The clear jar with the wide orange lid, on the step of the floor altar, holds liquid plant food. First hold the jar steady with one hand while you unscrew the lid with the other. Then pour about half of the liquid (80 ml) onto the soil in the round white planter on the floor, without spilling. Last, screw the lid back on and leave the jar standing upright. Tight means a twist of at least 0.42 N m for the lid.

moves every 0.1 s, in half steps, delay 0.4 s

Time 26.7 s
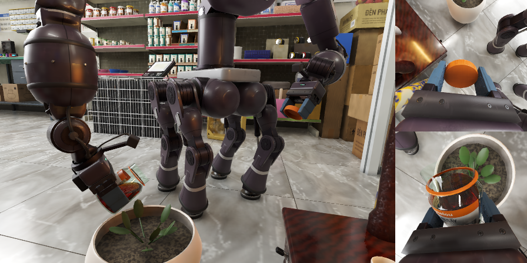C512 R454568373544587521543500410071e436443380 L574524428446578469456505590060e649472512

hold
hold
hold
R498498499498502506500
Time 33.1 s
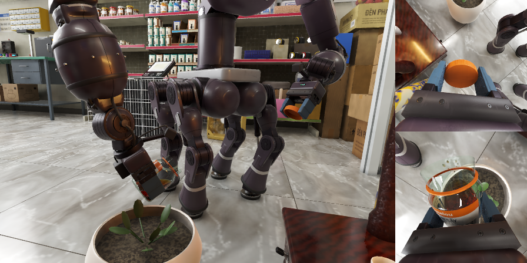C512 R478564383542588521544500410071e438439374 L574524428446578469456505590060e649472512

R601482543505498489500
R599482542505498489500
R601482543507496490500
R601482543506496492500
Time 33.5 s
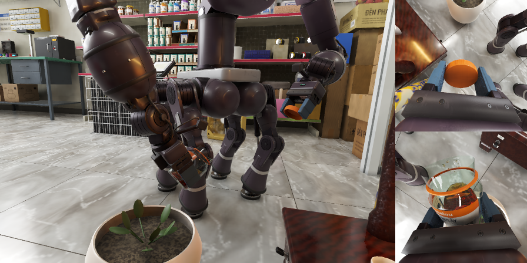C512 R500560392548584524545500411071e444442371 L574524428446578469456505590060e649472512

R599482542504498491500
R601482543505498489500
R598482543507498490500
R601482543507498490500
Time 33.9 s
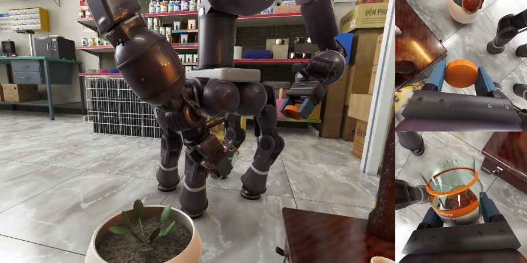C512 R521557401553580529547500412071e453448368 L574524428446578469456505590060e649472512

R599482542504498491500
R592482539504498491500
R581484534506498492500 L498502499
R559488527 L493510496
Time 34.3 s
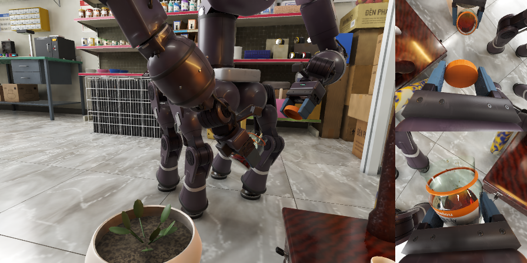C512 R542553410559574532548500412071e465454368 L574524428446578469456505590060e649472512

R538492515502500497500 L488518492
R516496508 L486524493
L486522493
L491514496
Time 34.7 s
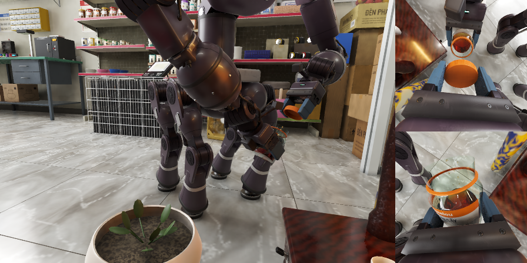C512 R559550417562570535549500413071e476459368 L573525428446578469456505590060e648472512

L497504498
hold
hold
L496504495
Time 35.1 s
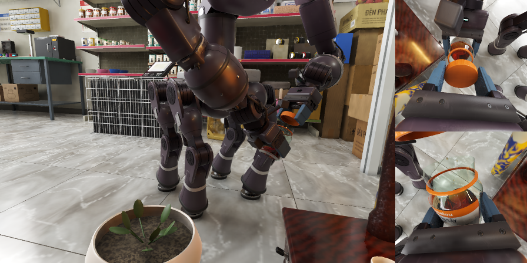C512 R561550419563569535549500413071e477460369 L570529426446578469456505590060e645474510

L491510492
L486516488e488510485
L485516490e488510485
L487518491e487510487
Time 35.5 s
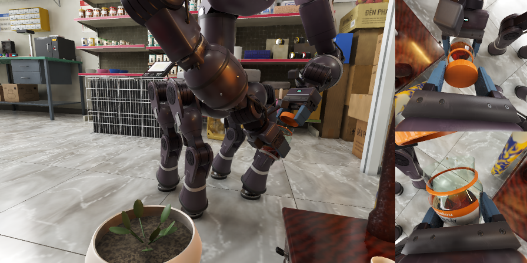C512 R561550418563569535549500413071e477460369 L570529426446578469456505590060e644475510

L488516492e487508491
L490514493e488506492
L493512496498502496500e494504491
R500500500 L497506498488516492500
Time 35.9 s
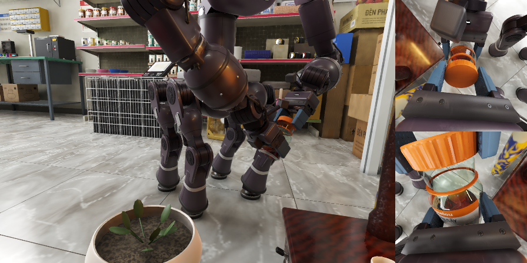C512 R561550418563569535549500413071e477460369 L567533424446578469456505590060e642477507

L498504499474536485500
L499502497459560475500
L498502499445578466500e555474438
L498502499438588464500
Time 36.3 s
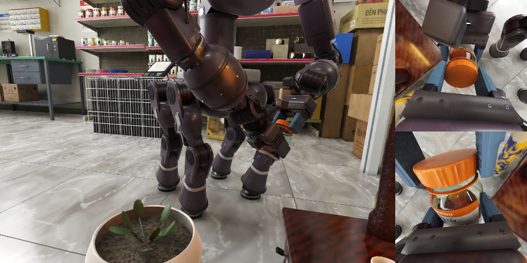C512 R561550418563569535549499413071e476460369 L565535423446579470460508591060e641477505

L499502497438592464500
L499502497438590464500
L499502497438590464500e536466423
L498502499438590464500
